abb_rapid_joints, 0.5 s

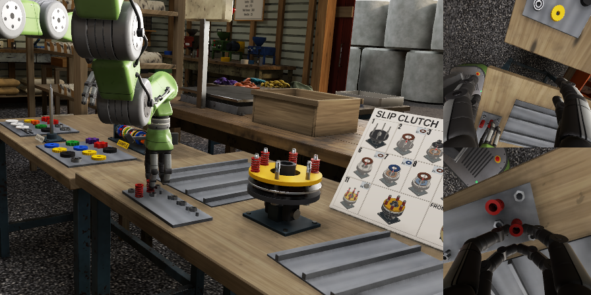R joints -27 25 1 70 140 117 116, 515 21 857, 0 -1 -100, 62 78 0, 15, tips 18 -16 146, 18 15 146, -18 5 142, -18 -6 142. L joints 15 38 40 23 137 125 -60, 645 349 1035, 0 0 -100, 100 -3 0, 126, tips 19 74 147, 18 -74 147, -18 -74 146, -18 74 147. Torso joints 818. Base. Camera -482 -799 1250, 83 52 -22, 54 -84 6
T_ROB_R: MoveAbsJ [-27.0,24.7,1.1,69.9,140.1,117.4,115.8], vmax, fine, tool0;
T_ROB_R: g_MoveTo 14.9;
T_ROB_R: Set_thumb [18.3,-16.0,145.7];
T_ROB_R: Set_index [18.4,14.8,145.7];
T_ROB_R: Set_middle [-18.4,5.3,141.7];
T_ROB_R: Set_ring [-18.4,-5.6,141.6];
T_ROB_L: MoveAbsJ [15.0,37.8,39.8,22.5,136.5,124.6,-60.2], vmax, fine, tool0;
T_ROB_L: g_MoveTo 126.1;
T_ROB_L: Set_thumb [18.5,73.6,146.8];
T_ROB_L: Set_index [18.4,-74.1,146.8];
T_ROB_L: Set_middle [-18.4,-74.4,146.4];
T_ROB_L: Set_ring [-18.4,74.1,146.7];
Set_torso [817.7];
Set_base [0.0,0.0,0.0];

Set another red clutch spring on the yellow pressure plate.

T_ROB_R: MoveAbsJ [-26.4,23.0,4.3,73.3,135.7,125.0,110.8], vmax, fine, tool0;
T_ROB_R: g_MoveTo 0.7;
T_ROB_R: Set_thumb [18.2,-5.6,141.8];
T_ROB_R: Set_index [18.4,0.7,140.5];
T_ROB_R: Set_middle [-18.4,2.7,141.2];
T_ROB_R: Set_ring [-18.4,-2.9,141.0];
T_ROB_L: MoveAbsJ [15.0,37.7,39.9,22.6,136.5,124.6,-60.3], vmax, fine, tool0;
T_ROB_L: Set_thumb [18.3,72.8,147.6];
T_ROB_L: Set_index [18.4,-73.4,147.0];
T_ROB_L: Set_middle [-18.4,-74.5,146.3];
T_ROB_L: Set_ring [-18.4,74.6,146.2];
Set_base [-0.2,-0.1,0.0];
